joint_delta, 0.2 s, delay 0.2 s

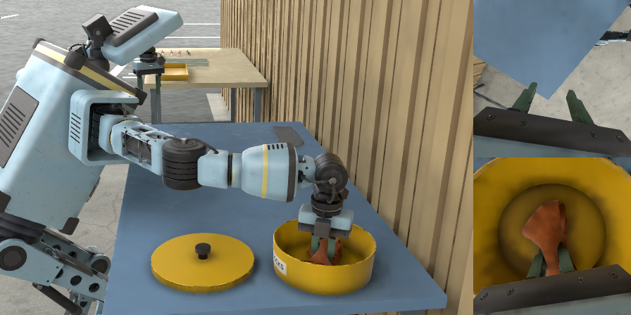R joints 116 90 -83 55 90 -89 -71, 344 -786 21, 0 0 -100, 59 -81 0, 21. L joints 135 62 -79 110 103 -108 -45, 467 330 165, 0 0 -100, -100 8 0, 59. Torso joints 298. Base. Camera -413 -1537 642, 54 77 -34, 82 -57 1

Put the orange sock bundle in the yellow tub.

R498500500494501497494529 L500499500500500500500500 B500500500
